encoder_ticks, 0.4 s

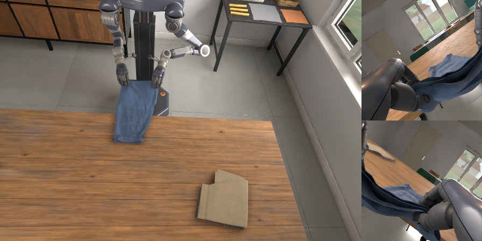R joints 10 -24 -22 128 5 -35 -9, 423 -79 881, 53 21 -82, 80 17 57, 0, tips 17 39 125, 21 55 127, 4 50 126, -12 44 121, -27 49 110. L joints 81 48 -133 129 -32 -50 76, 422 90 881, 54 -21 -82, -80 17 -57, 0, tips 14 -36 126, 17 -52 126, 4 -50 126, -12 -46 121, -28 -49 109. Torso joints 530. Base. Camera 1535 120 2044, -58 11 -81, 2 99 12
2157,1779,1797,3508,2104,1649,1942,0,17,39,125,21,55,127,4,50,126,-12,44,121,-27,49,110,2974,2589,537,3514,1684,1475,2918,0,14,-36,126,17,-52,126,4,-50,126,-12,-46,121,-28,-49,109,530,0,0,2048

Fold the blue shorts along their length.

2165,1792,1781,3534,2087,1583,1966,0,17,64,115,20,39,120,5,41,122,-12,44,121,-27,49,110,2955,2609,566,3542,1761,1445,2887,0,17,-63,115,19,-36,119,4,-42,122,-12,-45,120,-28,-49,109,530,0,0,2048
